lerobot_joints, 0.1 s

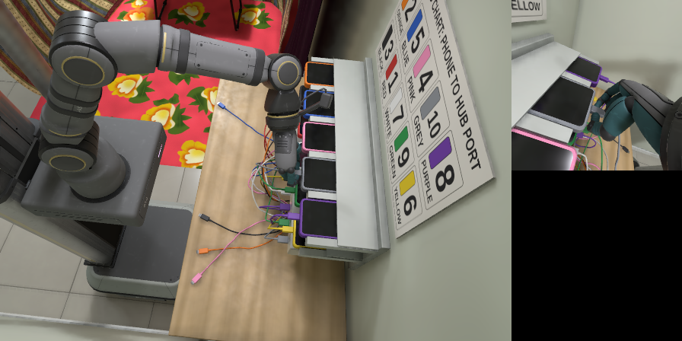R joints -14 22 -1 88 137 -73 -44, 540 -15 236, 37 -5 -93, -19 -98 -2, 1, tips 12 29 89, 15 47 92, 6 38 53. Torso joints 528. Base. Camera 459 -325 832, -1 46 -89, 99 10 4
{"j1.pos": -14.5, "j2.pos": 21.6, "j3.pos": -1.4, "j4.pos": 88.1, "j5.pos": 137.3, "j6.pos": -73.1, "j7.pos": -44.4, "grip.pos": 2, "thumb_x.pos": 11.6, "thumb_y.pos": 28.6, "thumb_z.pos": 89.2, "index_x.pos": 15.4, "index_y.pos": 47.3, "index_z.pos": 91.5, "middle_x.pos": 5.6, "middle_y.pos": 37.8, "middle_z.pos": 52.9, "t1.pos": 528.0, "forward.pos": 0.0, "left.pos": 0.0, "turn_left.pos": 0.0}

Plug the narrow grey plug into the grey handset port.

{"j1.pos": -14.4, "j2.pos": 22.7, "j3.pos": -1.4, "j4.pos": 86.3, "j5.pos": 137.4, "j6.pos": -73.4, "j7.pos": -44.9, "grip.pos": 0, "thumb_x.pos": 19.1, "thumb_y.pos": 43.6, "thumb_z.pos": 81.5, "index_x.pos": 18.9, "index_y.pos": 32.8, "index_z.pos": 81.9, "middle_x.pos": 5.6, "middle_y.pos": 37.8, "middle_z.pos": 53.4, "t1.pos": 528.1, "forward.pos": 0.0, "left.pos": 0.0, "turn_left.pos": 0.0}
